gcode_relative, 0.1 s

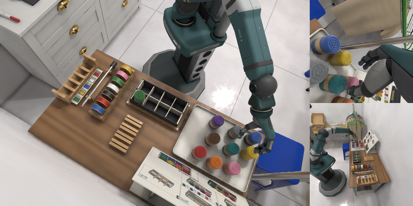R 167 712 934, 45 21 -87, -44 90 -1, 58, tips 16 10 124, 22 84 126, 4 84 125. Base. Camera 589 676 1632, -21 -32 -92, -91 40 7

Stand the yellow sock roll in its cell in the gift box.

G91 G1 X-9.0 Y10.9 Z-6.5 A0.2 B-0.8 C1.2 S58.9
